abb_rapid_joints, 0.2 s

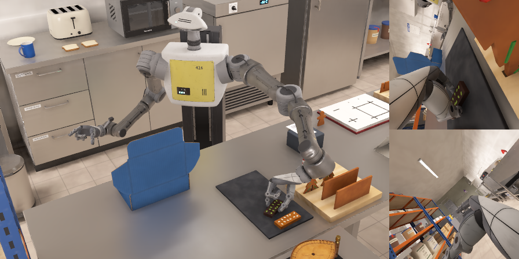R joints -45 12 18 110 30 30 72, 259 -575 764, 99 14 3, 12 -93 34, 74, tips 9 -10 133, 17 112 134, 7 48 80, -11 44 71. L joints 76 57 -81 34 152 -84 -142, 751 440 863, 51 -27 -82, 43 90 -3, 20, tips 14 -25 134, 17 -75 136, 6 -47 80, -11 -43 71. Torso joints 622. Base. Camera 1983 459 1897, -84 -21 -50, -22 98 -4
T_ROB_R: MoveAbsJ [-45.3,12.3,17.9,110.5,29.6,30.4,72.4], vmax, fine, tool0;
T_ROB_R: g_MoveTo 73.8;
T_ROB_R: Set_thumb [8.7,-10.1,133.0];
T_ROB_R: Set_index [16.8,112.3,133.9];
T_ROB_R: Set_middle [6.5,47.5,80.3];
T_ROB_R: Set_ring [-10.9,43.7,71.4];
T_ROB_L: MoveAbsJ [75.8,56.8,-80.9,33.6,152.1,-84.1,-142.3], vmax, fine, tool0;
T_ROB_L: g_MoveTo 19.5;
T_ROB_L: Set_thumb [14.4,-25.0,134.2];
T_ROB_L: Set_index [16.6,-74.5,135.8];
T_ROB_L: Set_middle [6.5,-47.0,79.9];
T_ROB_L: Set_ring [-10.6,-43.1,70.9];
Set_torso [621.9];
Set_base [0.0,0.0,0.0];

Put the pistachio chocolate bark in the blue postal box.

T_ROB_R: g_MoveTo 73.9;
T_ROB_R: Set_thumb [8.8,-9.9,133.1];
T_ROB_R: Set_middle [6.6,47.5,80.2];
T_ROB_R: Set_ring [-10.3,43.4,71.6];
T_ROB_L: MoveAbsJ [75.8,56.8,-80.8,33.4,152.0,-84.5,-142.2], vmax, fine, tool0;
T_ROB_L: g_MoveTo 3.6;
T_ROB_L: Set_thumb [15.4,-39.5,131.2];
T_ROB_L: Set_index [18.6,-60.5,131.8];
T_ROB_L: Set_middle [6.5,-47.0,76.1];
T_ROB_L: Set_ring [-10.6,-43.1,68.1];
